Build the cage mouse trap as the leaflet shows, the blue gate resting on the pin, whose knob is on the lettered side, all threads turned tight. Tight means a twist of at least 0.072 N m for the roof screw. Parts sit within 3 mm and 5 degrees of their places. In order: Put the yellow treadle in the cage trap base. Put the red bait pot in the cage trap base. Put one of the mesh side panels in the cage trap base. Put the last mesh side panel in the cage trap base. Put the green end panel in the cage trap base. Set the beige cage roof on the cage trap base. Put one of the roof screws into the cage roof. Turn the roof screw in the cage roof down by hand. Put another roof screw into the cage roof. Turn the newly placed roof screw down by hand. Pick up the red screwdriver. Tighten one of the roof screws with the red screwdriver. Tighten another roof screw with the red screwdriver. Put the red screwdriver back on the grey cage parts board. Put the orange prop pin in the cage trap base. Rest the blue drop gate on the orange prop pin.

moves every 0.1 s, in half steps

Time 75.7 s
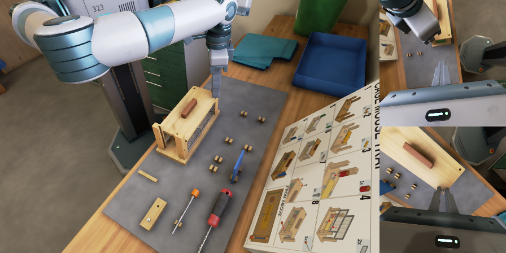C549 R516615383500600499489501599014e447544334 L521596414484594470413500549000e571536509

R498498499500350500500
R497498501502350501500
R497498501502348501500
R497498501500348500500e504512501
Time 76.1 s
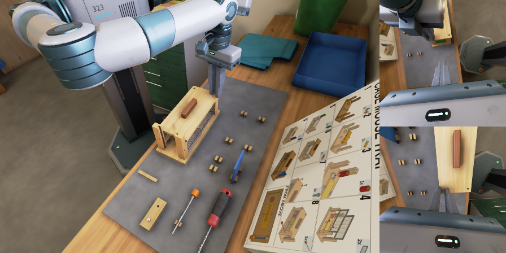C549 R516615383500600500424500565014e447547333 L521596414484594470413500549000e571536509

R496498499500348500500
R496498500500348500500
R497498501500348500500
R497498501500348500500
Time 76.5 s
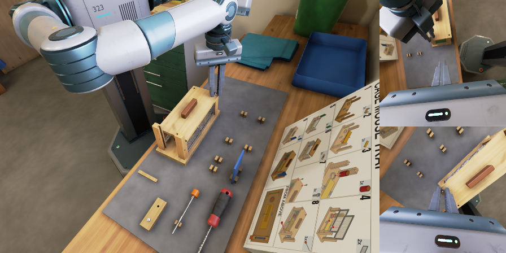C549 R516615383500600500403500475014e447549333 L521596414484594470413500549000e571536509

R497500501500348500500
R498498499500348500500
R498498499500350500500
R498498499500356500500
